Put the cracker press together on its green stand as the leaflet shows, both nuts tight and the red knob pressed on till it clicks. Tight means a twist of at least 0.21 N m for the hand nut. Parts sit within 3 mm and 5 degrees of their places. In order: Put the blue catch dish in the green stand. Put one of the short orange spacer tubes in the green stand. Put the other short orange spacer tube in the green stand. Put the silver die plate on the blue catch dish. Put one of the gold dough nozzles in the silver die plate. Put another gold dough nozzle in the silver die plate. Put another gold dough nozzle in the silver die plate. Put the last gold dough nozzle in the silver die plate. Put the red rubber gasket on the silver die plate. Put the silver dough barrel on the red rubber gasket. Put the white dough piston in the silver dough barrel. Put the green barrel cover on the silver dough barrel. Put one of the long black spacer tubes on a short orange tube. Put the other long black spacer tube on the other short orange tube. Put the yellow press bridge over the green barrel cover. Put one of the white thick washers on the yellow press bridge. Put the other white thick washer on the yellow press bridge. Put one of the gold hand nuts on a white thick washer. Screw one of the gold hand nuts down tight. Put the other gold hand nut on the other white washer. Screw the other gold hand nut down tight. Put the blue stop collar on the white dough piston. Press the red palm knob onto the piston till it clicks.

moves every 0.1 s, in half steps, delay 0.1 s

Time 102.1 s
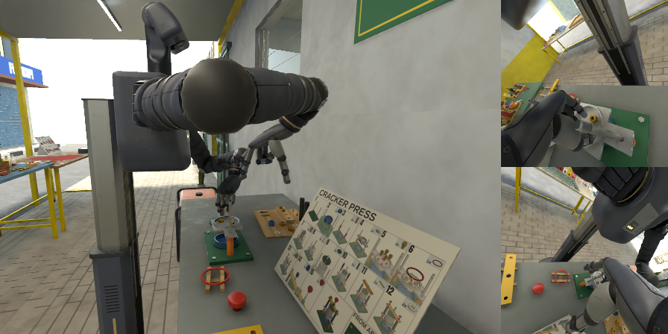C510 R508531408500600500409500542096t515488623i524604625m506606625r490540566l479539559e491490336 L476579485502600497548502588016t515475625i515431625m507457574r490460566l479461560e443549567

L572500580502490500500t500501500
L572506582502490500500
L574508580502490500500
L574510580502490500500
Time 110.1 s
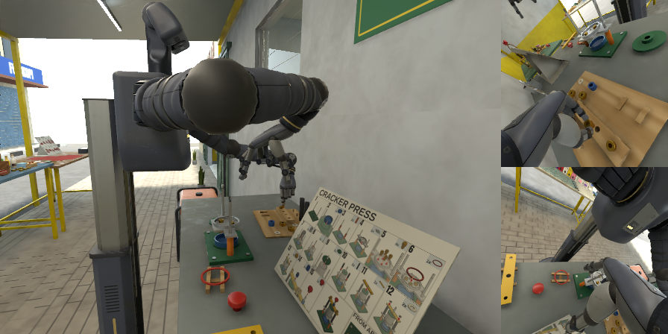C510 R508531408500600500409500542096t515488623i524604625m506606625r490540566l479539559e491490336 L539593556500600500520500598005t515467624i516440625m507455563r490458556l478458551e473530564

L460466454500534500500
L459470452498538500500
L457474449498538502500e489502509
L459476450498538502500e495492512
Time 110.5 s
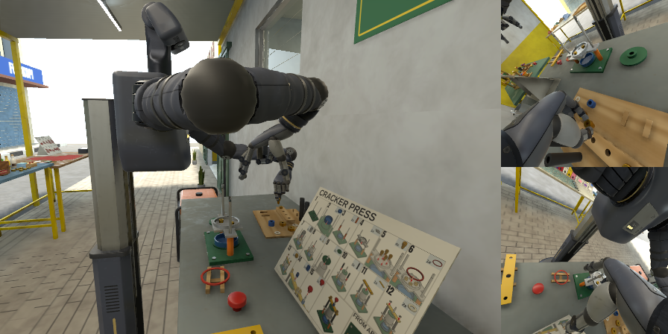C510 R508531408500600500409500542096t515488623i524604625m506606625r490540566l479539559e491490336 L531585546501600500545500589005t515467624i516440625m507455563r490458556l478458551e468532567

L459480452498538502500e499484514
L459480450498538502500e503478514
L459482450498538500500e507474513
L461484450498538500500e511470511
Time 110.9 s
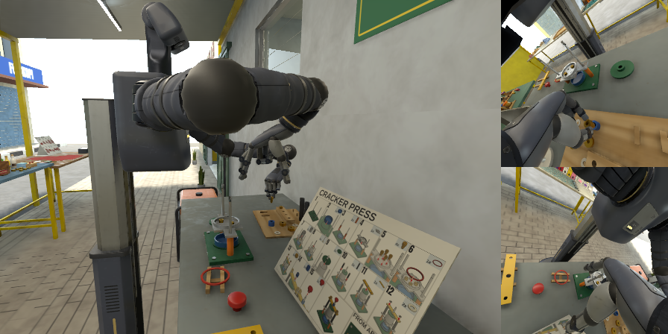C510 R508531408500600500409500542096t515488623i524604625m506606625r490540566l479539559e491490336 L522580534500600499569501573005t515467624i516440625m507455563r490458556l478458551e467529570

L459484450498536502500e518474504
L459486450498536502500e516480500
L459486450498538502500e522476496
L459486450498538502500e527472493
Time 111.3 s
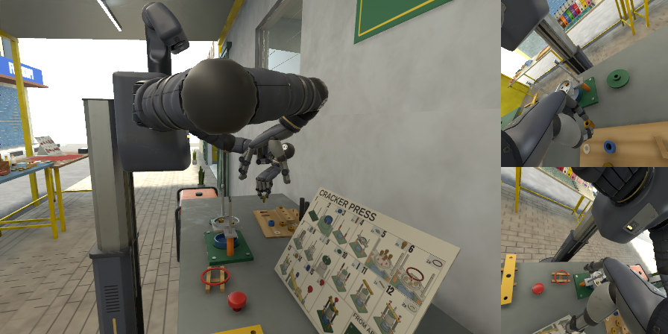C510 R508531408500600500409500542096t515488623i524604625m506606625r490540566l479539559e491490336 L512577523500600498587501550005t515467624i516440625m507455563r490458556l478458551e470523572

L461488450500538502500e527476487
L459490450500538502500e530478483
L459490450498538502500e530480481
L459492450498538502500e533480475
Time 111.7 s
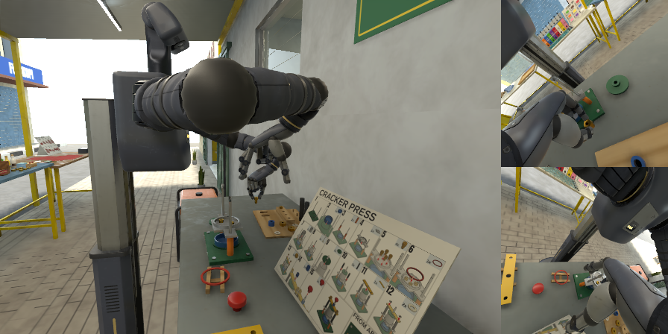C510 R508530408500600500409500542096t515488623i524604625m506606625r490540566l479539559e491490336 L505574513499600498597502526005t515467624i516440625m507455563r490458556l478458551e476518569

L461494450500536500500e533486469
L459494450500536500500e536486463
L459496450498538502500e536486459
L459498450498538502500e535492453
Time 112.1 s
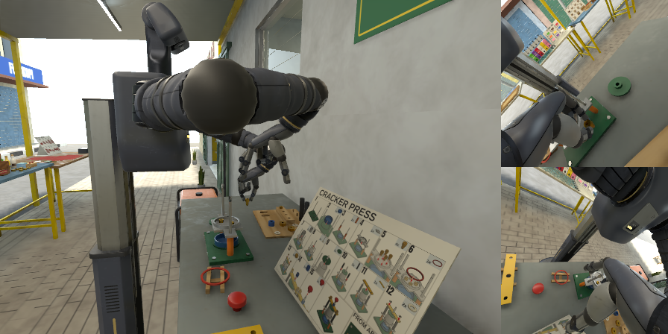C510 R508531408500600500409500542096t515488623i524604625m506606625r490540566l479539559e491490336 L494573500498600498600502494005t515467624i516440625m507455563r490458556l478458551e484514563

L459500450500536502500e540482446
L461504452500536502500e538484442
L461514452500536502500e528506443
L464526456500532502500e520520442
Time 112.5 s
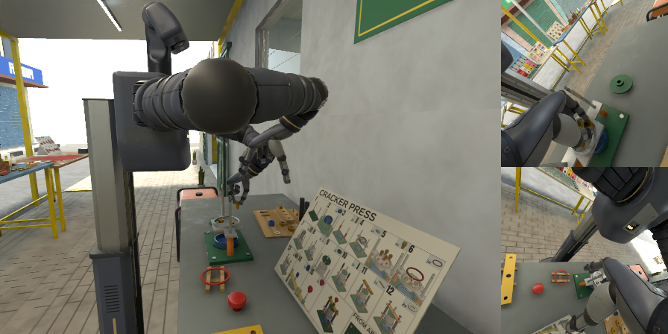C510 R508530408500600500409500542096t515488623i524604625m506606625r490540566l479539559e491490336 L486573489496600499594503466005t515467624i516440625m507455563r490458556l478458551e492511551

L477532474498520502500t502489497r500499500
L491534491498508500500
L498522500
L500506502500500500500
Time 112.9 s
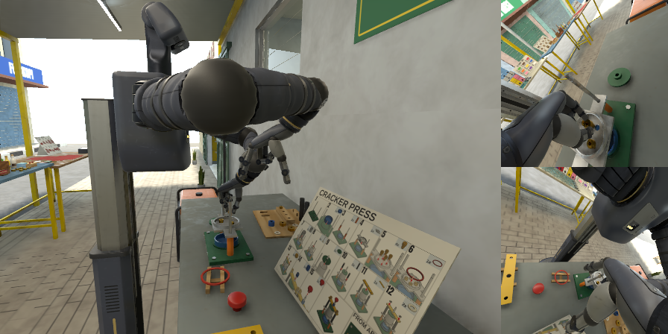C510 R508531408500600500409500542096t515488623i524604625m506606625r490540566l479539559e491490336 L480580483495600499587504451005t515467624i516440625m507455563r490457556l478458551e494516543

L500500500
hold
hold
hold
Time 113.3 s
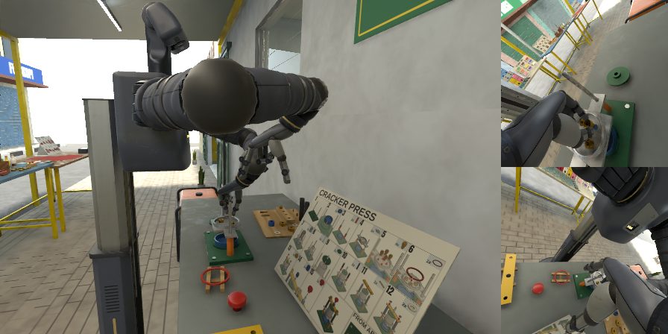C510 R508531408500600500409500542096t515488623i524604625m506606625r490540566l479539559e491490336 L480581483495600499587504451005t515467624i516440625m507455563r490457556l478458551e494516542

hold
hold
hold
hold
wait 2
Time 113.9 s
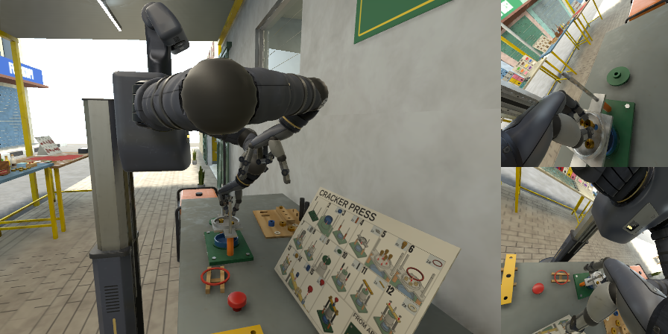C510 R508531408500600500409500542096t515488623i524604625m506606625r490540566l479539559e491490336 L480580483495600499587504451005t515467624i516440625m507455563r490457556l478458551e494516542

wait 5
L498504500500500498500
L498508500
L498512500
L500514500
hold
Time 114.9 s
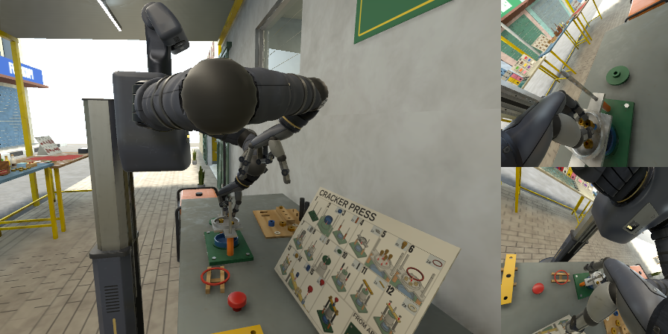C510 R508531408500600500409500542096t515488623i524604625m506606625r490540566l479539559e491490336 L480582483496600499587503451005t515467624i516440625m507455563r490457556l478458551e494517542

hold
L498500500
hold
hold
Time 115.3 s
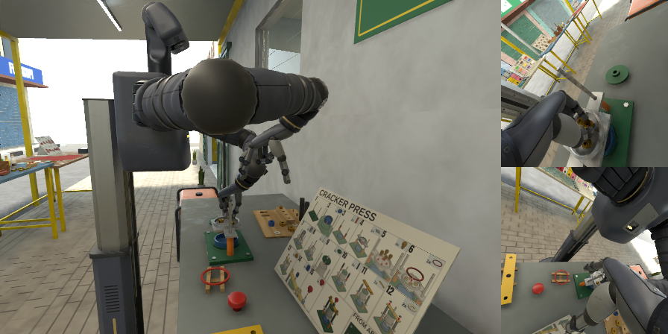C510 R508531408500600500409500542096t515488623i524604625m506606625r490540566l479539559e491490336 L480583483496600499587503451005t515467624i516440625m507455563r490457556l478458551e494517542

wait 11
L500504500
L502510500
L500514500
L500514500t501491498i501508498
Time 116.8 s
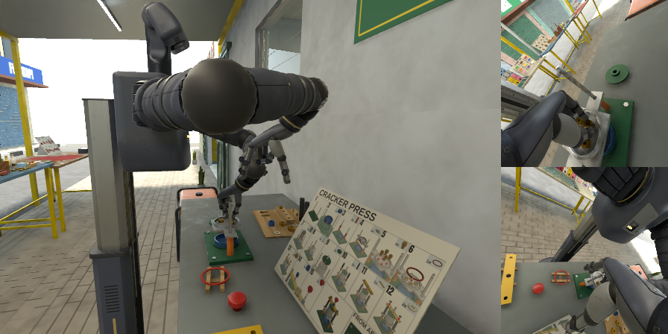C510 R508531408500600500409500542096t515488623i524604625m506606625r490540566l479539559e491490336 L480584483496600499587503451005t515467624i516440625m507455563r490457556l478458551e494518542

L500510500t500497499i500503499
Lt500501500i500499500
L500502500t500502500i500498500
Lt500503500i500497500
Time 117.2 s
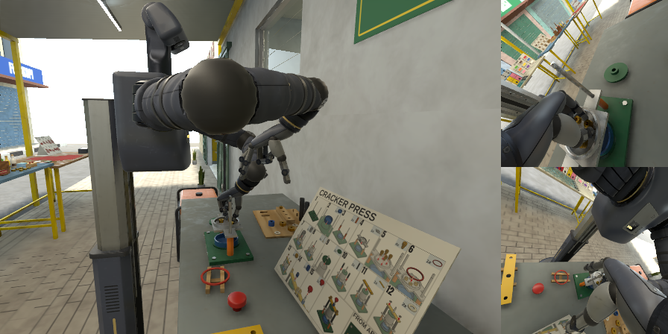C510 R508531408500600500409500542096t515488623i524604625m506606625r490540566l479539559e491490336 L480587483496600499587503451006t515468624i515439625m507455563r490457556l478458551e493519541

Lt500505500i500496500
Lt500507500i500495500m500500502r500502503l500501504
Lt500507500m500501507r500503504l500501503
Lt500506500m500502508r500502507l501502506
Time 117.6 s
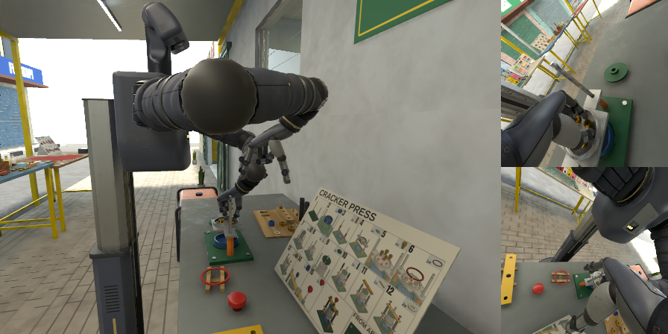C510 R508531408500600500409500542096t515488623i524604625m506606625r490540566l479539559e491490336 L480587483496600499587503451012t515472624i516434625m507455564r490457557l478459551e493519541

Lm499501507l500500503
Lm499500505r500500504l500500503
Lm500500502l500500502
Lt500501501m500499502r500500502
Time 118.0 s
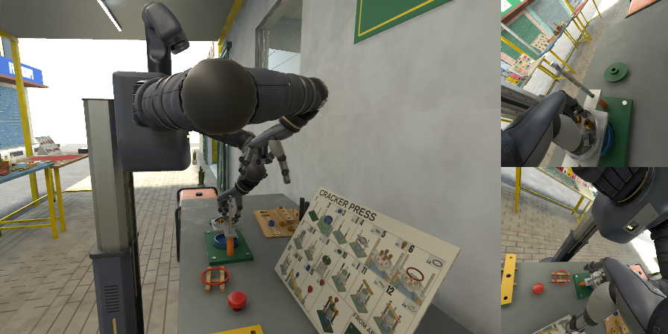C510 R508531408500600500409500542096t515488623i524604625m506606625r490540566l479539559e491490336 L480587483496600499587503451017t515477624i516432625m506457572r490460563l478460557e493519541

Lt500500501r500500502
Ll501500501
Lt500499500
Li499500500
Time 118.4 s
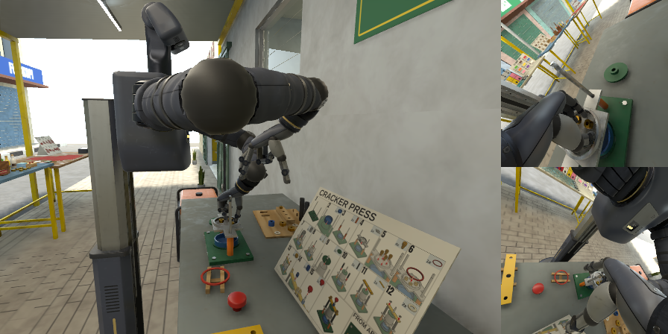C510 R508531408500600500409500542096t515488623i524604625m506606625r490540566l479539559e491490336 L480587483496600499587503451017t515476625i516432625m506456574r490460566l479460559e493519541

Ll500501501
Lt500499500
hold
Lt499498500
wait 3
L498500500t500499500
hold
L500492500
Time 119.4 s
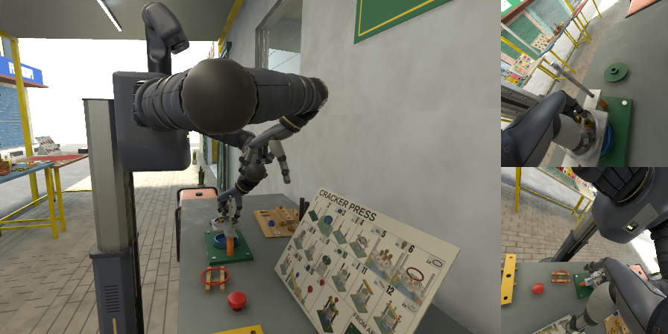C510 R508531408500600500409500542096t515488623i524604625m506606625r490540566l479539559e491490336 L480587483496600499587503451016t515475625i515432625m506456574r490460566l478461560e493519541

L500478500
L502458502
L504438504500498498500t500501500
L505428509500494500500e510450519
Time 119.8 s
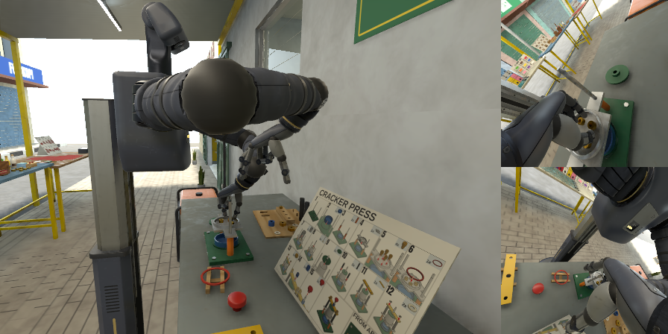C510 R508531408500600500409500542096t515488623i524604625m506606625r490540566l479539559e491490336 L480582483496600499587503451015t515474625i515432625m506456574r490460566l478461560e494517542

L510430517500488500500e511428527
L518434526500480500500e500436538
L524442537500474500500e485458553
L530454545500470500500e476468560
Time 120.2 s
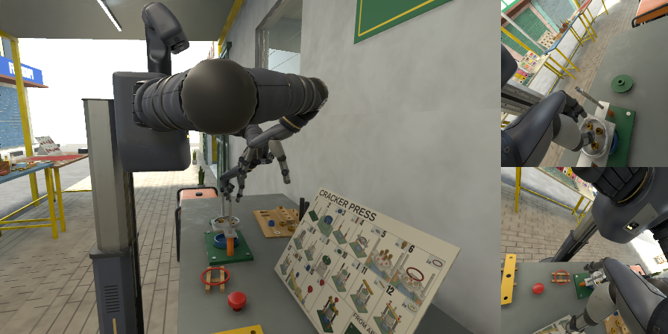C510 R508531408500600500409500542096t515488623i524604625m506606625r490540566l479539559e491490336 L483566486497600499591502459016t515475625i515432625m506456574r490460566l478461560e495504548

L533466552500466500500
L535476552500464500500
L537486552502462500500
L537494552502462500500t500501500i500499500
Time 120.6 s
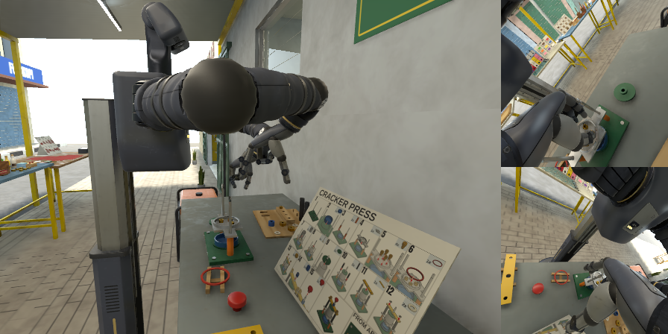C510 R508531408500600500409500542096t515488623i524604625m506606625r490540566l479539559e491490336 L489558496497600498598502479016t515475625i515432625m506456574r490460566l478461560e489499562

L537498552500462500500
L535504554500462498500
L535508554502464498500e466494537
L535510554502464500500e471494529
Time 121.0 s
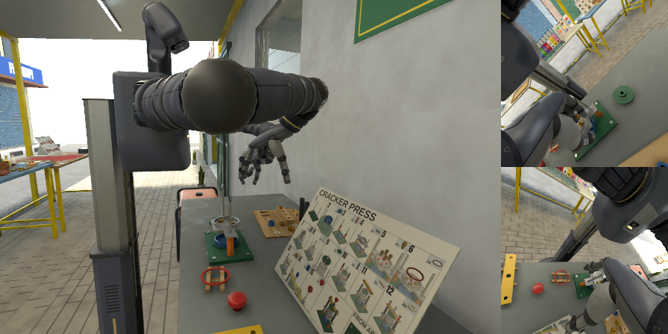C510 R508531408500600500409500542096t515488623i524604625m506606625r490540566l479539559e491490336 L498557509498600497599502513017t514476625i515431625m506456574r490460566l478461560e480498572

L537514552500462500500e471498527
Re502494500 L537518552500462500500
L537518552502464498500
L535520552502464498500
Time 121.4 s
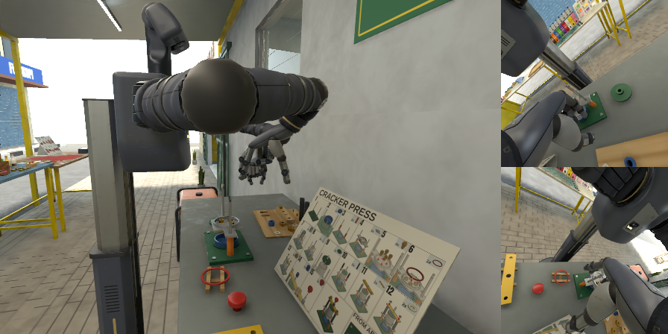C510 R508531408500600500409500542096t515488623i524604625m506606625r490540566l479539559e491489336 L505560519499600498593502537017t514476625i515431625m506456574r490460566l478461560e474497578

L535522552500462498500
L535524552500462500500
L535528554502462500500
L537528554502464500500
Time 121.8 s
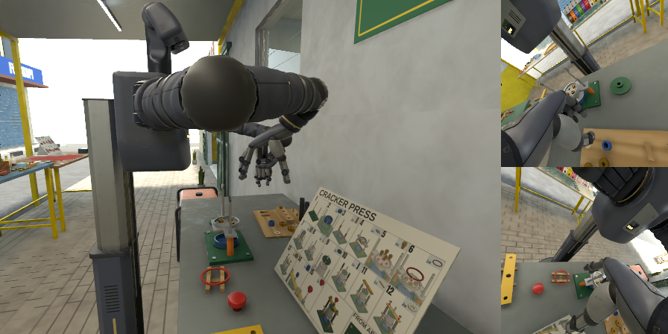C510 R508531408500600500409500542096t515488623i524604625m506606625r490540566l479539559e491489336 L514565532500600498576502565017t514476625i515431625m506456574r490460566l478461560e469499581

L537530552500464498500
L535532552500462498500
L535536552502462500500
L537538552502464500500
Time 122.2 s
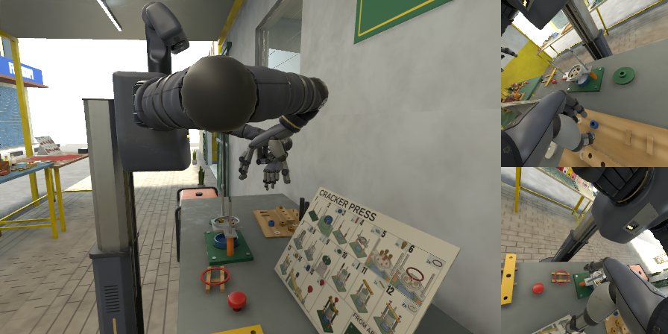C510 R508531408500600500409500542096t515488623i524604625m506606625r490540566l479539559e491489336 L522572544500600498554501584017t514476625i515431625m506456574r490460566l478461560e466503582

L537540552502464498500e505512494
L537542552502462498500
L535544552500462500500
L533548550500466500500
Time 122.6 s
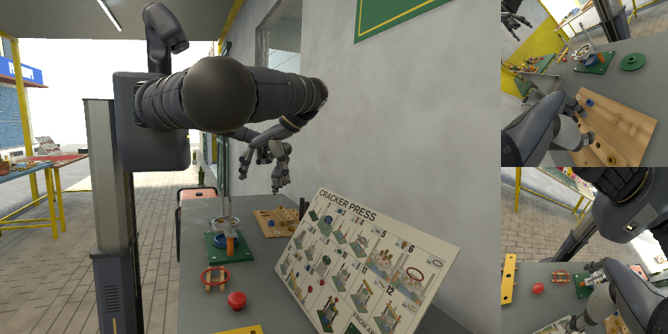C510 R508531408500600500409500542096t515488623i524604625m506606625r490540566l479539559e491489336 L530581556500600500528500596017t514476625i515431625m506456574r490460566l478461560e468507581

L530552545502468498500
L525550535502474498500
L518542522502484498500
L509530511502492498500
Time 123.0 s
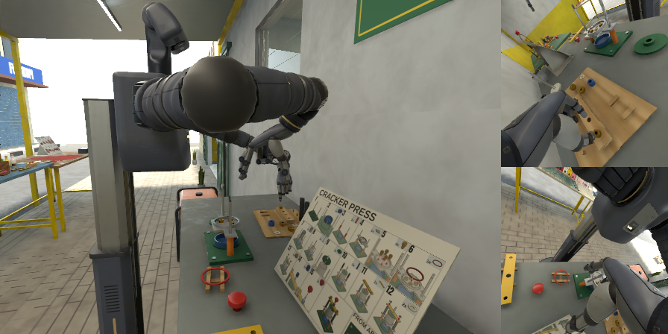C510 R508530408500600500409500542096t515488623i524604625m506606625r490540566l479539559e491489336 L536592566500600499504501600017t514476625i515431625m506456574r490460566l478461560e472514575

L504514504500496500500
hold
hold
hold
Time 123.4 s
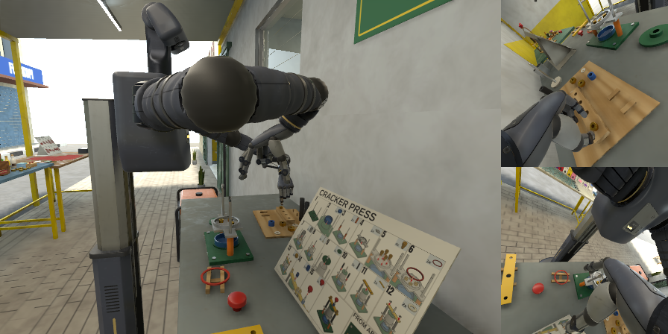C510 R508531408500600500409500542096t515488623i524604625m506606625r490540566l479539559e491489336 L538596567500600499500501600017t514476625i515431625m506456574r490460566l478461560e474516572

hold
hold
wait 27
L500510500
L500522500
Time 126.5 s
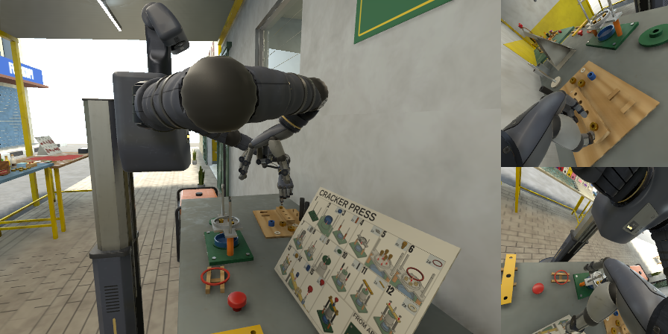C510 R508531408500600500409500542096t515488623i524604625m506606625r490540566l479539559e491489336 L538596567500600500500500600017t514476625i515431625m506456574r490460566l478461560e474516572

L500528498
L500526498t501494500i500504500
L500516500i500505500
L500506500t500494500i500505500
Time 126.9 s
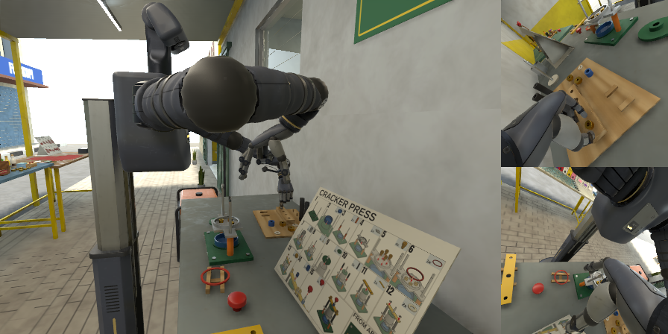C510 R508531408500600500409500542096t515488623i524604625m506606625r490540566l479539559e491489336 L538602567500600500500500600014t515473625i515432626m506456574r490460566l478461560e476520568

Lt500495500i500506500
Lt500495500i501505500
Lt500495500i501506500
Lt500499500
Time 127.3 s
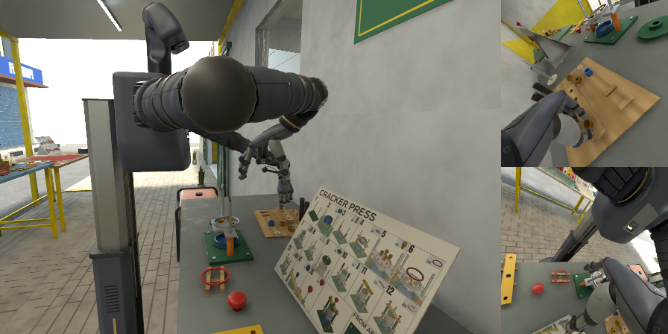C510 R508530408500600500409500542096t515488623i524604625m506606625r490540566l479539559e491489336 L538602567500600500500500600006t515468625i516438626m506456574r490460566l478461560e476520568

Lt500495498i500505498
Lt501490497i501509497m500500497r500500497l501499498
Lt501486496i501511496
L500498500t501487496m500500497r500500497l501499497
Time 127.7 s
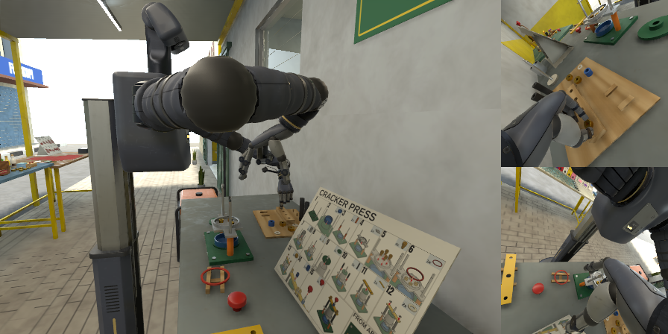C510 R508531408500600500409500542096t515488623i524604625m506606625r490540566l479539559e491489336 L538602567500600500500500600005t515468625i516440625m506456573r490460565l479461559e476520568

L500486500t501487496i502512496m500500497r500500497l501500497
L500476500m500500497
L500470500m500500497r500500497l500500498
L500470500m500500497r500500497l500500498e490476519
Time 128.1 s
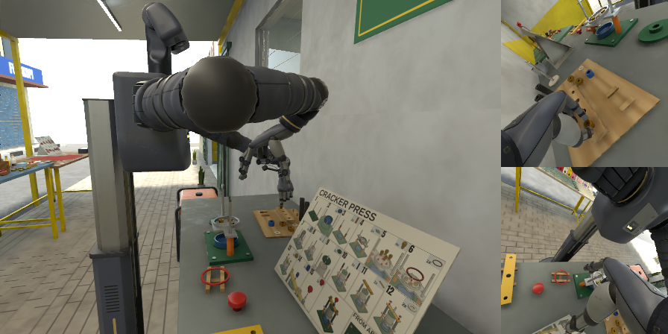C510 R508531408500600500409500542096t515488623i524604625m506606625r490540566l479539559e491489336 L538599567500600500500500600004t515467624i516440625m506456569r490460561l479460555e475519570

L500482500
L500494500m500500497r500499497l500499498
hold
Lm500500497l500499498
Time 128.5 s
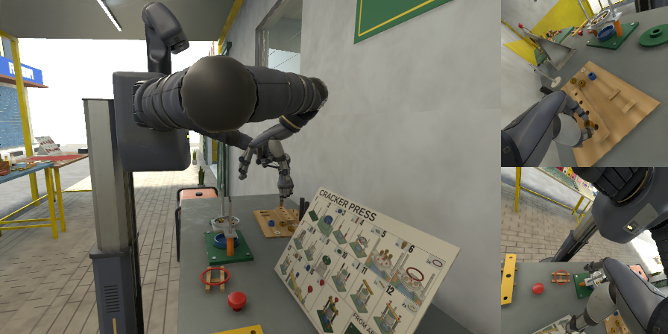C510 R508531408500600500409500542096t515488623i524604625m506606625r490540566l479539559e491489336 L538596567500600500500500600004t515467624i516440625m506456566r490459558l478460553e474516573

hold
Lm500499498r500499499l500499499
hold
hold
Lm500500499r500499499
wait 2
